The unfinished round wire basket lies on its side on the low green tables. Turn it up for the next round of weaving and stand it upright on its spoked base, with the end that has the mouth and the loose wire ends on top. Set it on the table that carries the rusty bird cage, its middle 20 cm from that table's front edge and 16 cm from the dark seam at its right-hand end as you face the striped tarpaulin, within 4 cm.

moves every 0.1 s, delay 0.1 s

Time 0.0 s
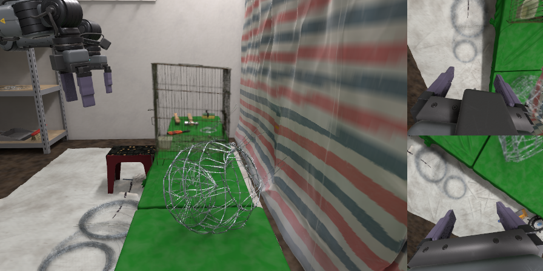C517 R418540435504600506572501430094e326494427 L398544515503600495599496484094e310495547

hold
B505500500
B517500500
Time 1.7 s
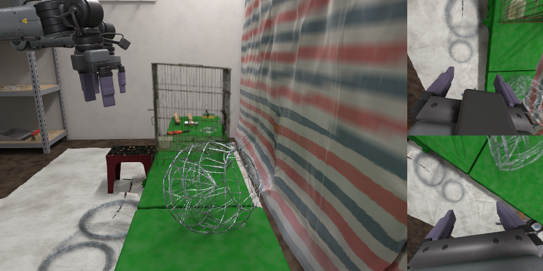C517 R431539435504600507572501431094e338494428 L411544516504600495599495484094e323495548

R534487493502494493500 L502496516501499488500
R541484491502492492500 L502496520502499485500
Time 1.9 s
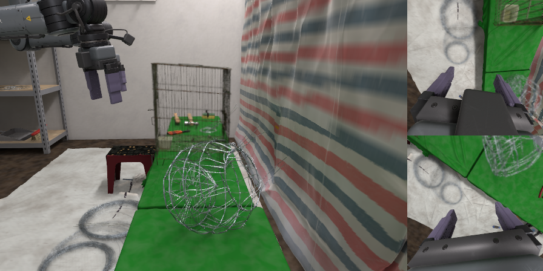C517 R437537433508599509575499434081e342494430 L411544519512599496598488484094e321495551

R545483489503491492500 L503495521502499484500
R546482490503492491500 L504494520502499484500
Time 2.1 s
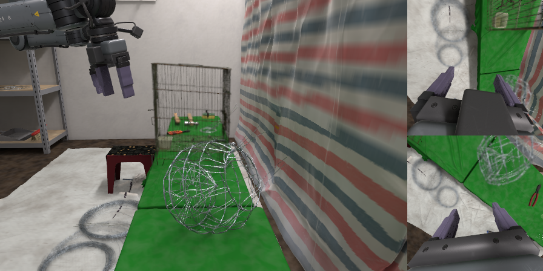C517 R446533431514598511579496439076e348492432 L411543524524597498596476484094e316494558

R546481490503492491500 L504495519502499485500
R545482489503491491500 L502496518502499486500
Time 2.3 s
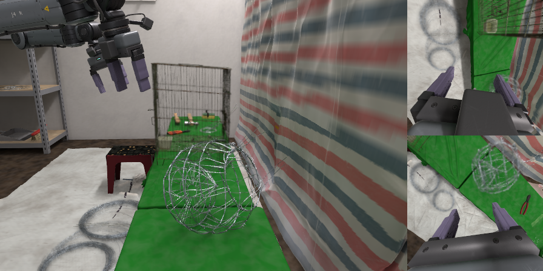C517 R457529429520597515582492444076e356490435 L412541528535594500592465485094e313492566

R545482489503491490500 L502496514502500488500
R545482489503492490500 L502496511501500491500
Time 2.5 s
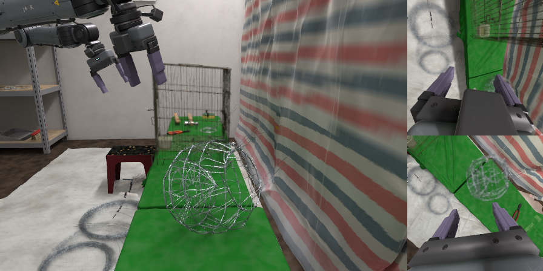C517 R467526426525595519585488449076e364487437 L413540532545589502589456485094e311490574

R542482490502493491500
R538483490502493492500 L500500501500500499500
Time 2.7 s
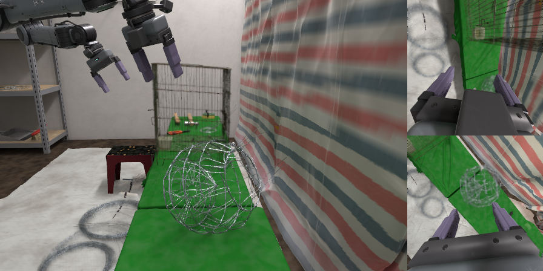C517 R477522424530593523587483454076e372482438 L413540534550587502586451484094e310488580

R531487492502494494500
R524490495502496495500
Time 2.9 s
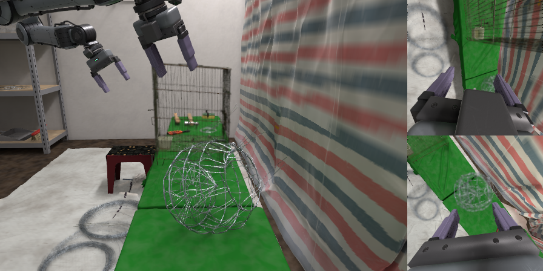C517 R485518422534590526589479459076e379478438 L413540534550587502586451484094e310487580

R512495497501498497500
hold
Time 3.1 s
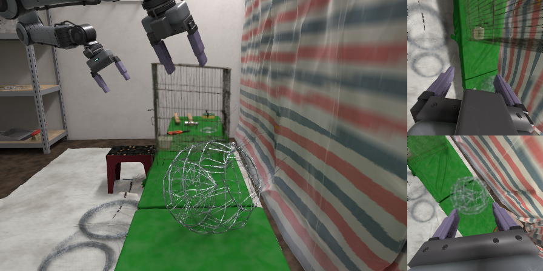C517 R489516422536589528589477461076e384474437 L413540534550587502586451484094e310487580

hold
hold
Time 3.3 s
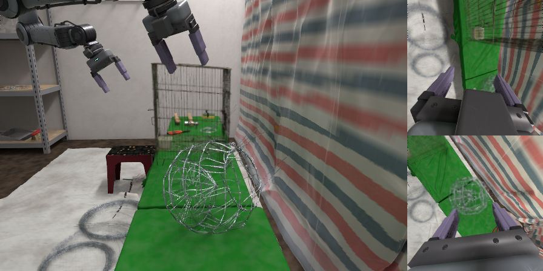C517 R489516421536589528589476461076e385474437 L413540534550587502586451484094e310487580

hold
R500503500 L500503500e503502505
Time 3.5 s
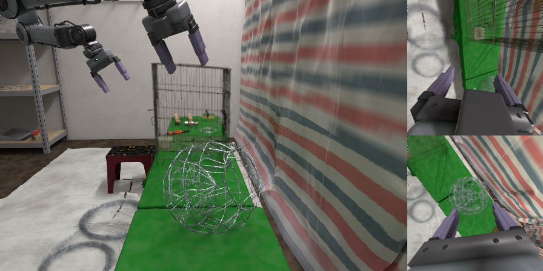C517 R489516421536589528589476461076e384474437 L413540534550587502586451484094e310487580

R500508500e500509498 L500508500e503507505
R500514501e500514498 L500513500e501513501
